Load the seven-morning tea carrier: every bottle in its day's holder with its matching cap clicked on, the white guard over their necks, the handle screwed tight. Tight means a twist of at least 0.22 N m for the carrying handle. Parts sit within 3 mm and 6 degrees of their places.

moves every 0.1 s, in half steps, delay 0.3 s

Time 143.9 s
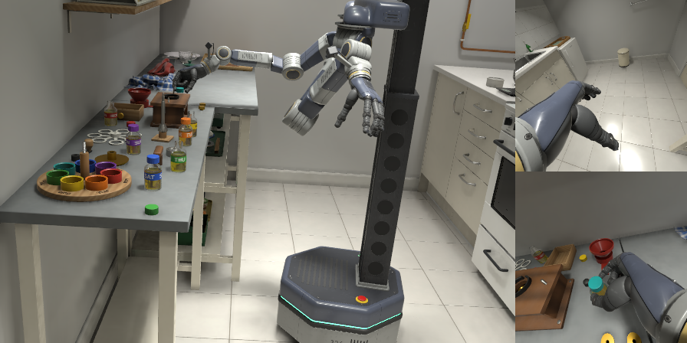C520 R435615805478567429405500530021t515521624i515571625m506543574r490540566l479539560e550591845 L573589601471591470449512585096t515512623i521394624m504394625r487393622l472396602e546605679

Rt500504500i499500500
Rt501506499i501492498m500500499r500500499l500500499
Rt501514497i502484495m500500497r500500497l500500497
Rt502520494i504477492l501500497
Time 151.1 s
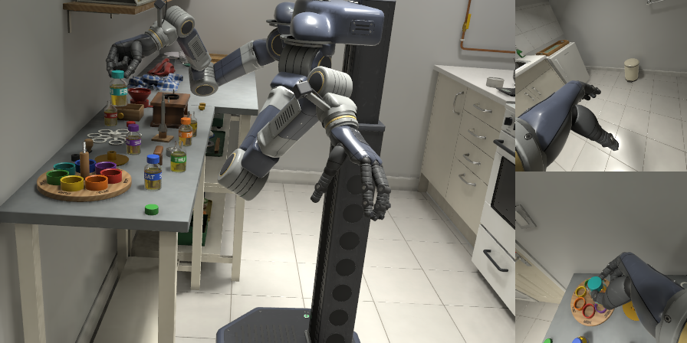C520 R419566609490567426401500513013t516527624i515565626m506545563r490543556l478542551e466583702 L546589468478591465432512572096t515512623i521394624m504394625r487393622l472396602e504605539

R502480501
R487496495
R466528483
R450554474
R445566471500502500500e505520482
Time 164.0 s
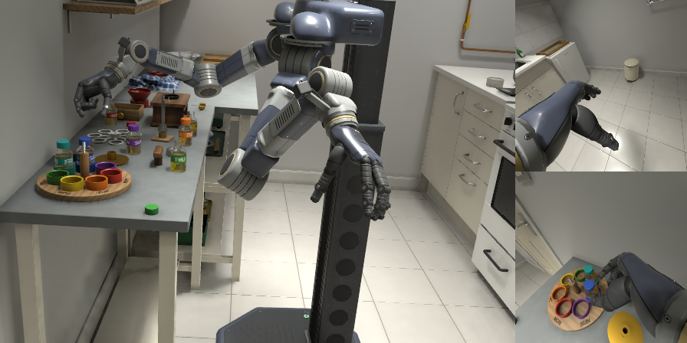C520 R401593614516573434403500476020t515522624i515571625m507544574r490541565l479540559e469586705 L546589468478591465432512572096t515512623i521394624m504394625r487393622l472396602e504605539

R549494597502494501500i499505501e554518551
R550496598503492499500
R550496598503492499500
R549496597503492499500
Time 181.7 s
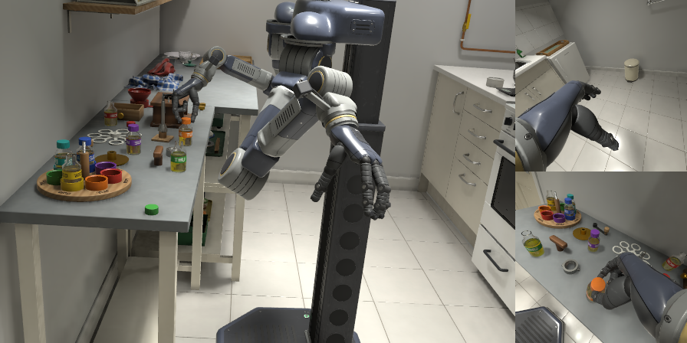C520 R454614685513591460405500470013t515526624i517566626m506543570r490540563l479539556e540599736 L546589469478591464432512572096t515512623i521394624m504394625r487393622l472396602e504605540

R496434486500504500500m500500497r500501497l500500498e465468533
R489426466500508500500e446460538
R478442437500508500500e421464529
R469464413499510502500t503521493i501477492m500501498r499501499l500501499e404474515
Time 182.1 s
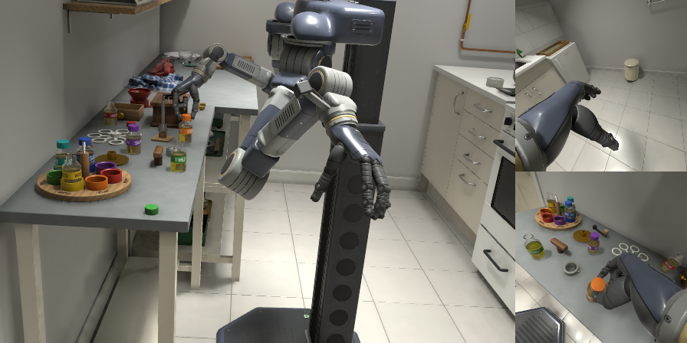C520 R454609684513591460405500470013t515526624i517566626m506543567r491540559l479540554e538598738 L546589468478591464432512572096t515512623i521394624m504394625r487393622l472396602e504605540

R466482402499510502500
R465492400500510500500
R465496400500512500500i504478493m500501499r500501499l500501499
R467498401499512502500
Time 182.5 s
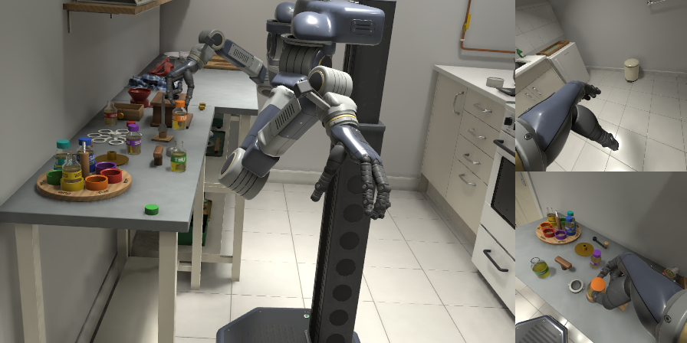C520 R449597672510591459403500476013t515526624i517566626m506544564r490541557l479540552e521590744 L546589469478591464432512572096t515512623i521394624m504394625r487393622l472396602e504605540

R467498401499510502500e394482447
R464498401500510500500e398478437
R464500401500512500500e405480425
R464500401499512502500e416482418
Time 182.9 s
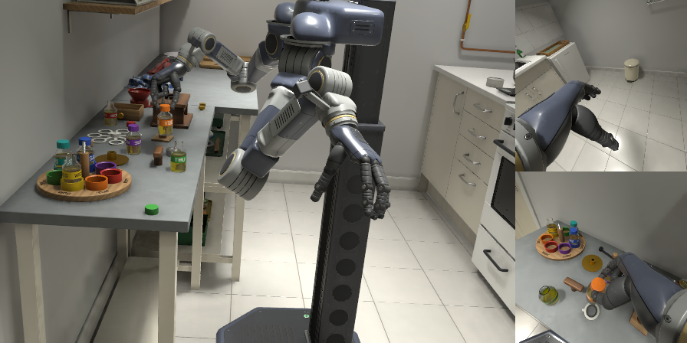C520 R441596649507591459401500484014t516526624i515566626m506545563r490542556l478542551e496587737 L546589468479591464432512572096t515512623i521394624m504394625r487393622l472396602e504605539

R465498400499510502500e425480414
R466498402499510502500e435478408
R466498402500512500500e445478407
R463500403500512500500e454476403
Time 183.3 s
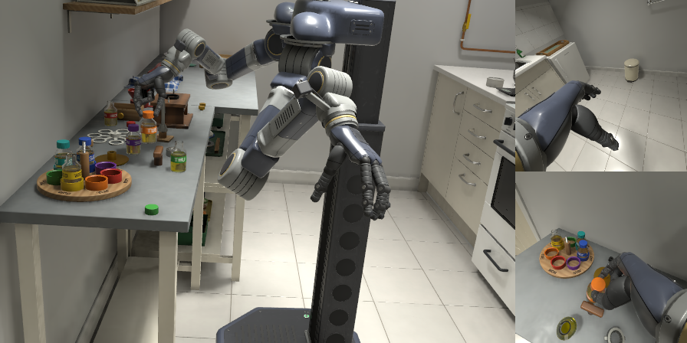C520 R433596627504591458400501491014t516526624i516566626m506545563r490542556l478542551e475582721 L546589468478591464432512572096t515512623i521394624m504394625r487393622l472396602e504605539

R463500403499510502500e464476401
R463498403499510502500e473476402
R463498403499512502500e480474397
R463500408499512502500e490474400
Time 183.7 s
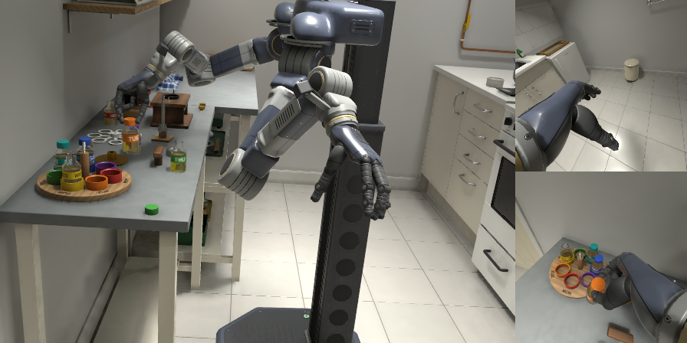C520 R425596604501591458400501499014t516526624i516566626m506545563r490542556l478542551e462576699 L546589468478591464432512572096t515512623i521394624m504394625r487393622l472396602e504605539

R466508414500510500500e499476405
R472516431500508500500e504482420
R484524463499506502500
R493524492
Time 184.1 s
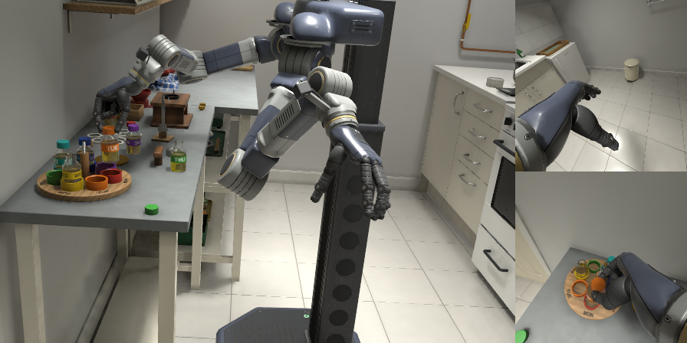C520 R417596581498591458400501507014t516526624i516566626m506545563r490542556l478542551e458570677 L546589468479591465432512572096t515512623i521394624m504394625r487393622l472396602e504605539

R498516503
hold
hold
hold
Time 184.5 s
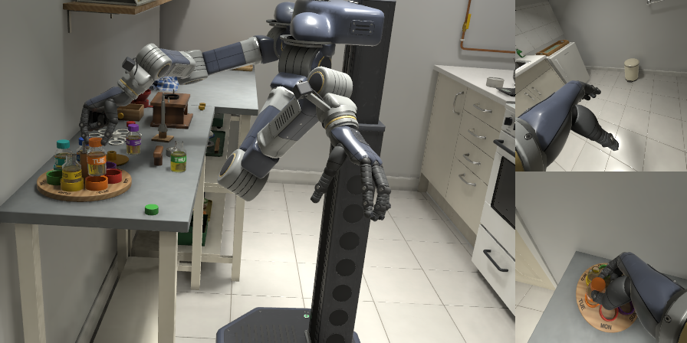C520 R413601571496591458401501511014t516526624i516566626m506545563r490542556l478542551e459569666 L546589468478591465432512572096t515512623i521394624m504394625r487393622l472396602e504605539

hold
hold
R501496505
R501496505
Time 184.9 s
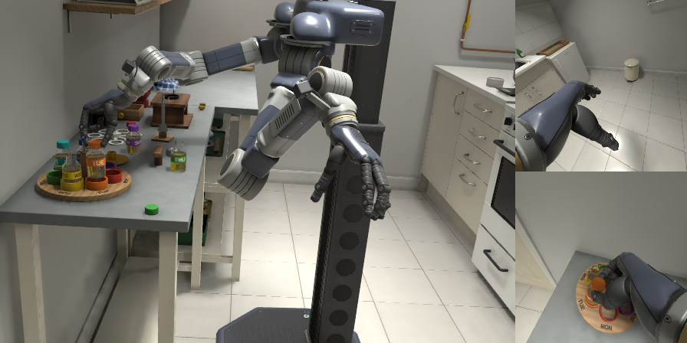C520 R413601571496591458401500511014t516526624i516566626m506545563r490542556l478542551e459570666 L546589468478591465432512572096t515512623i521394624m504394625r487393622l472396602e504605539

hold
hold
R503512502
R503526502
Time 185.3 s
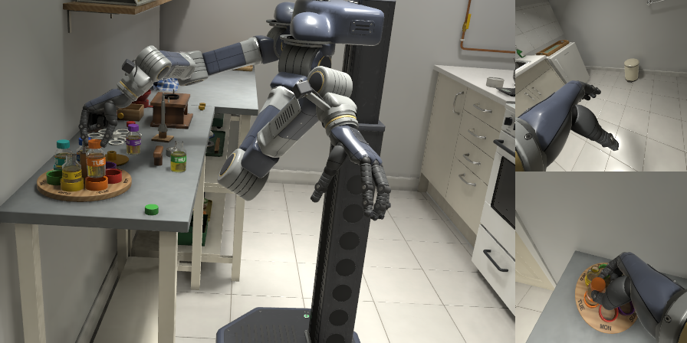C520 R413601571496591458401500511014t516526624i516566626m506545563r490542556l478542551e459570666 L546589468478591465432512572096t515512623i521394624m504394625r487393622l472396602e504605539

R503532502
R503530502t501521494i503477492r500501500
R503518502
hold
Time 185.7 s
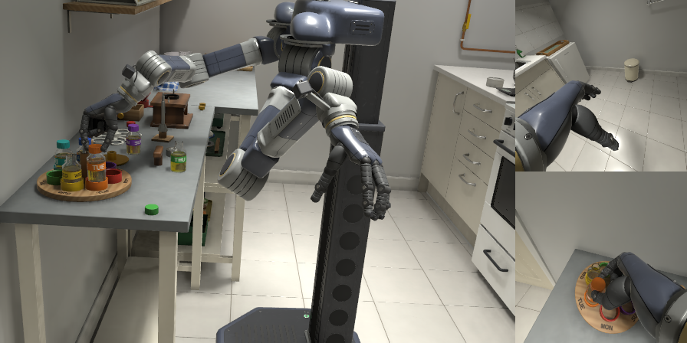C520 R413605571496591458401500511014t516526624i516566626m506545563r490542556l478542551e460571666 L546589468478591465432512572096t515512623i521394624m504394625r487393622l472396602e504605539

hold
hold
hold
R501500503t501516496i503483495
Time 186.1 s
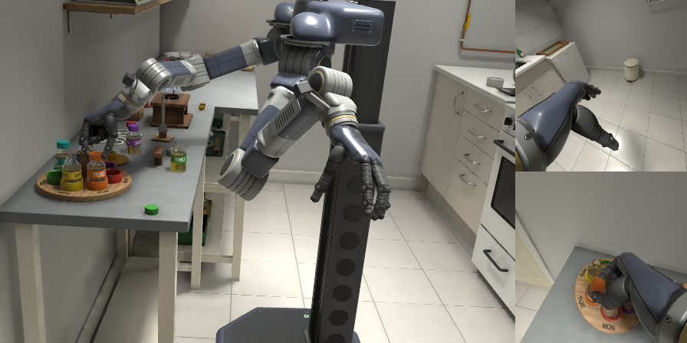C520 R413609571496591458401500511014t516526624i515566626m506545562r490543556l478542551e461574666 L546589468478591465432512572096t515512623i521394624m504394625r487393622l472396602e504605539

R501502503t500506499i501494499
R503500502t500499500i500501500
Rt500498500i500502500
Rt500497500i500503500
Rt500496500i500504500
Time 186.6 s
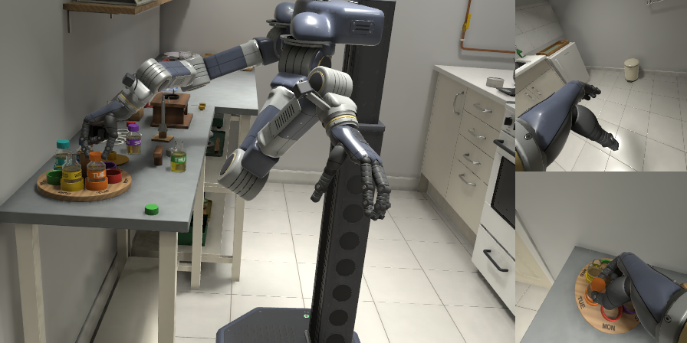C520 R413609571496591458401500511016t516525624i515566626m506545562r490543556l478542551e461574666 L546589468478591465432512572096t515512623i521394624m504394625r487393622l472396602e504605539

Rt500493500i500508500m500499505r500498503l501498502
Rt500495500m500498507r500497504l500499503
Rm500499508r500498506l501498506
R501496503i500501500m500500506l500499505
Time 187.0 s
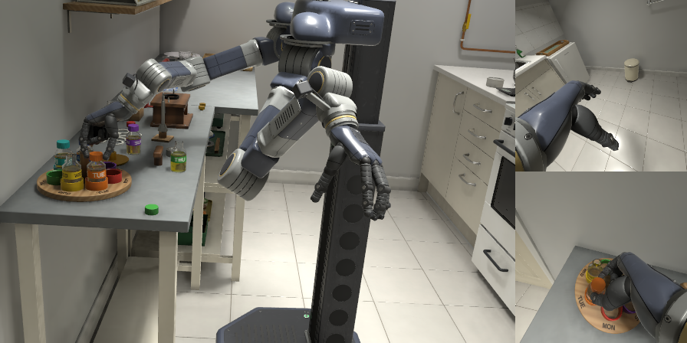C520 R413609571496591458401500511021t516522624i515570626m506545563r490543556l478542551e461574666 L546589468478591465432512572096t515512623i521394624m504394625r487393622l472396602e504605539

R501486505m500500505r500500503l500499502
R506474510r500500502l500500502
R522474531500490500500r500500502e492496539
R541484553500478500500t500503500i500497500r500500503l501500503e494510575
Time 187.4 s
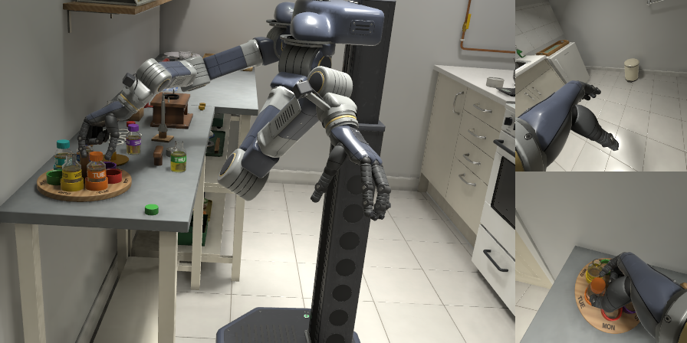C520 R413609571496591458401500511027t515517624i515576626m506544571r490540562l479540557e461574666 L546589468478591465432512572096t515512623i521394624m504394625r487393622l472396602e504605539

R554494575500470500500t500505499i501494499r500500502l501500501e503526596
R564500582500466500500t500502500i500498500l500500501e513530606
R567502584501464498500e522528607
R568502582501462498500t499500500e531526603
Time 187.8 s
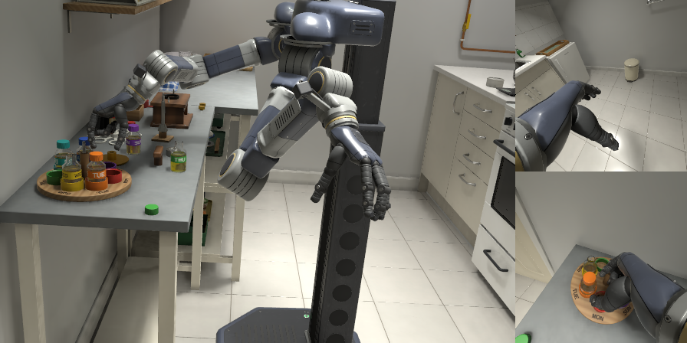C520 R419605579500591458400500500025t516518624i515575626m506543574r490540565l479539559e459574675 L546589468478591465432512572096t515512623i521394624m504394625r487393622l472396602e504605539

R569502581500462500500e539522601
R569504581499462497500e546518597
R568502582499460497500e552514594
R565502583500462500500e558510588
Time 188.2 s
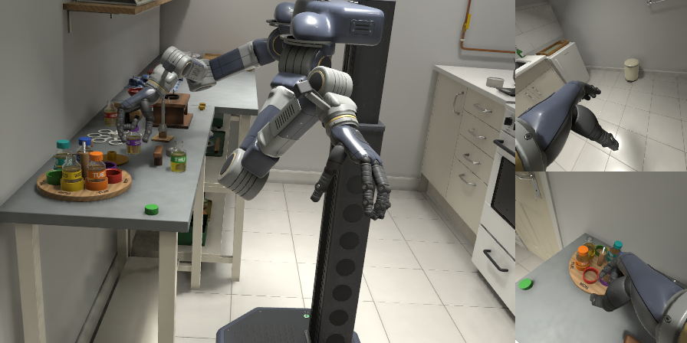C520 R433605598511591459403500474023t515520624i515573626m506543574r490540566l478539559e464580698 L546589468478591465432512572096t515512623i521394624m504394625r487393622l472396602e504605539

R560502576500464500500
R555502566501468498500
R542506547501478498500
R526510526
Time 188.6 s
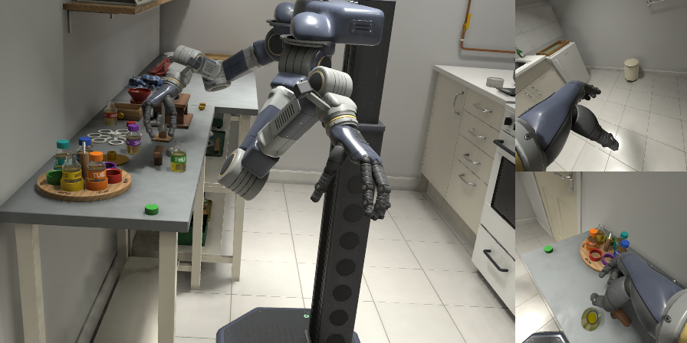C520 R447606615521591464414499448022t515521624i515573626m506543574r490540566l478539559e475584719 L546589468478591465432512572096t515512623i521394624m504394625r487393622l472396602e504605539

R514508512501496498500
hold
hold
hold
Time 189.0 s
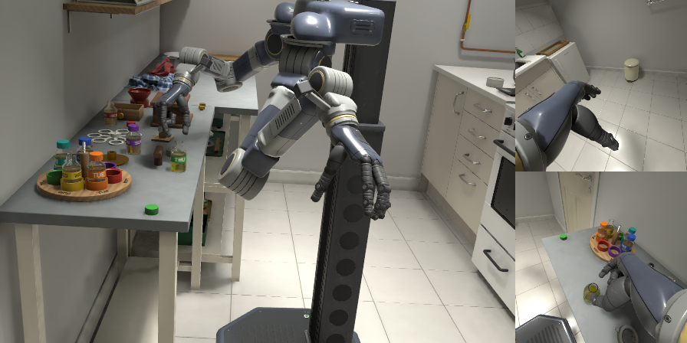C520 R455607624526591467422500438022t515521624i515573626m506543574r490540566l478539559e485586729 L546589468478591465432512572096t515512623i521394624m504394625r487393622l472396602e504605539

hold
hold
R502500501
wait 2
R505512496
R507524492497500501500t500503501i500494500
R508530493t500504501
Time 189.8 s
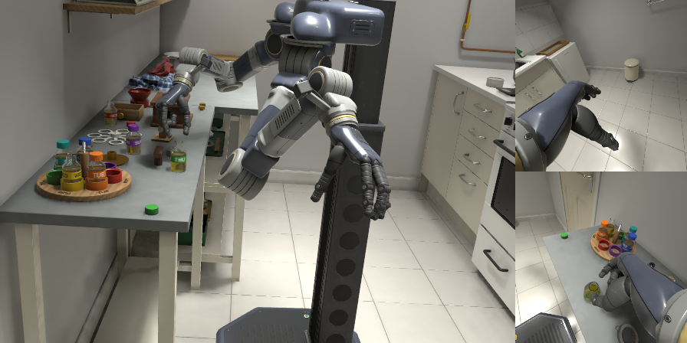C520 R455607624527591468422501437022t515521624i515573626m506543574r490540566l478539559e485585729 L546589468478591465432512572096t515512623i521394624m504394625r487393622l472396602e504605539

R506528497t500504500i500493499
R505516499t500505500i500493500
Rt500506500i500494500
R502500501i500495500
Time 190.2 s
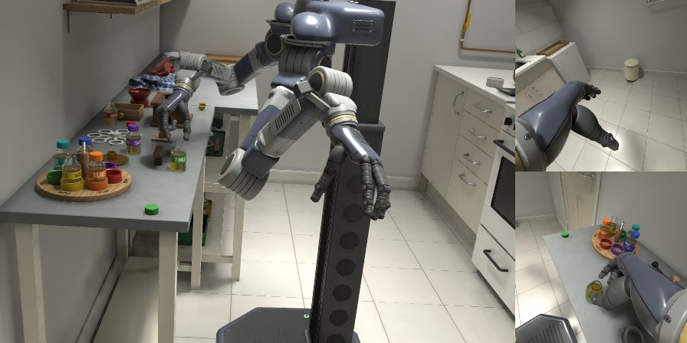C520 R456612623527590467422500437019t515523625i515570626m506543574r490540566l478539559e487589729 L546589468478591465432512572096t515512623i521394624m504394625r487393622l472396602e504605539

Rt500505500i500493500
Rt500504499i500494499
Rt501510497i502488496m500500498r500500498l501500498
Rt501516494i503482493m500500497r500500497
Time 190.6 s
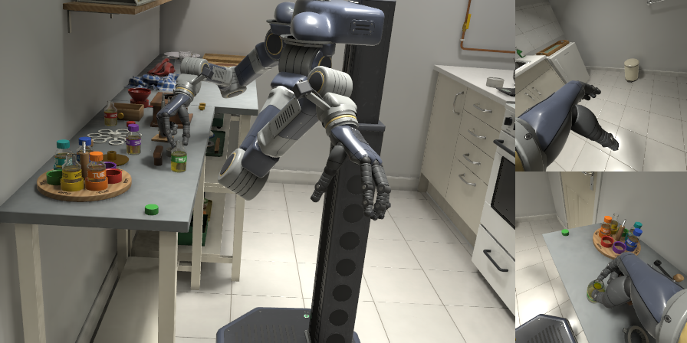C520 R456614623527590466422500437011t515528625i515564626m506543574r490540566l478539559e488590728 L546589468478591465432512572096t515512623i521394624m504394625r487393622l472396602e504605539

Rt501518494l501500497
Rt502519494i503482494m500500497r500500497
Rm500500497r500500497l500500498
Rm500500497l500500498
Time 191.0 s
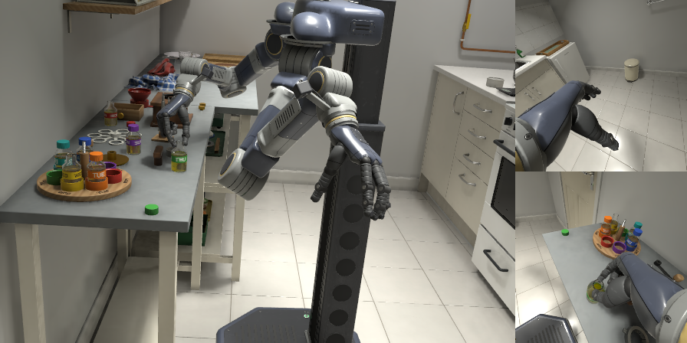C520 R456614622527590467422500437009t515528625i515561626m506544572r490540564l479539558e488590728 L546589468478591465432512572096t515512623i521394624m504394625r487393622l472396602e504605539

Rm500500497r500500497l500500498
R502496501
R502484501m500500497r500501497l500501498e488486500
R500468500e480476503
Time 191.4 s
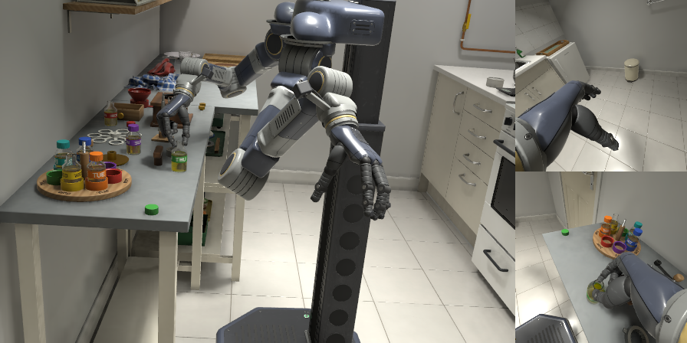C520 R456614623527590467422500437009t515529624i515561626m507544569r490540561l479540555e488590728 L546589468478591465432512572096t515512623i521394624m504394625r487393622l472396602e504605539

R491446495500504500500m500500497l500501498
R479426488500510500500r499501498l500501498
R462420474500512500500
R443426463500514500500m500501498r499501499l500501499
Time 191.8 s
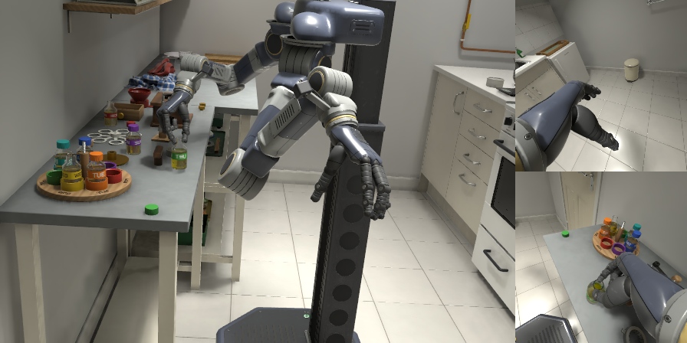C520 R456611622527590467422500437009t515529624i515561626m507544566r490541558l479540553e486587728 L546589468478591465432512572096t515512623i521394624m504394625r487393622l472396602e504605539

R433434455500516500500e434442451
R430440453500516500500
R428446452499514502500
R426452451499516502500
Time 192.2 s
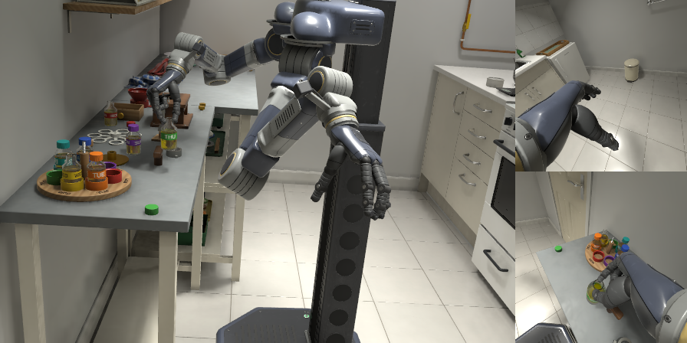C520 R448595617524590465417500444009t515529624i515561626m507544564r490542556l478541551e473578721 L546589468478591464432512572096t515512623i521394624m504394625r487393622l472396602e504605539

R422458451499516502500e462454437
R419466449499516502500e469460434
R417474448499516502500e475468431
R418482446499516502500e480470426
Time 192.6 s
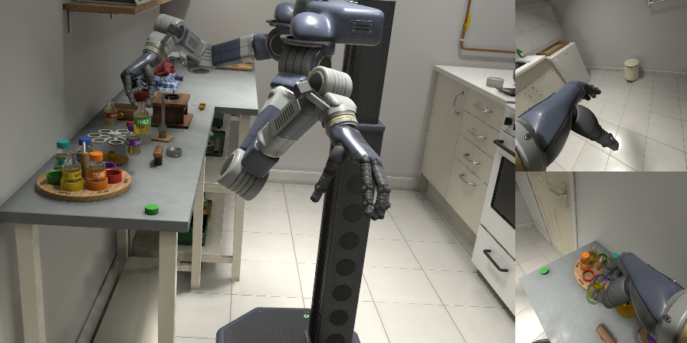C520 R431583605520591462411500454009t515529624i515561626m507545562r490542556l478542551e462567708 L546589468478591465432512572096t515512623i521394624m504394625r487393622l472396602e504605539

R415490447499516502500e484472422
R413498446499516502500e490474416
R415508447501516503500e498480411
R419520449501516503500e503482405
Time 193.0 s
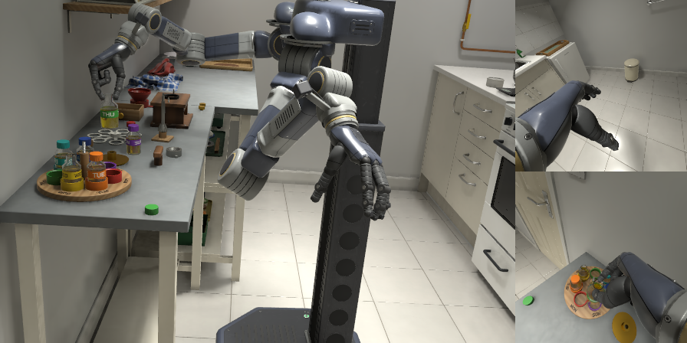C520 R413577593516590460406500465009t515529624i515561626m507545562r490542556l478542551e456558692 L546589468478591465432512572096t515512623i521394624m504394625r487393622l472396602e504605539

R433546460498516503500
R451570472500516504500
R475588491501516503500
R495588501499514502500
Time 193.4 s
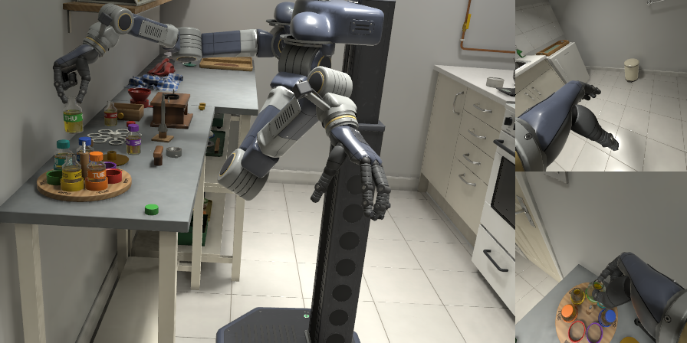C520 R394579580511590459403501475009t515529624i515561626m507545562r490542556l478542551e455553672 L546589468478591465432512572096t515512623i521394624m504394625r487393622l472396602e504605539

R501568505499510502500
R501540505
R502518504
hold
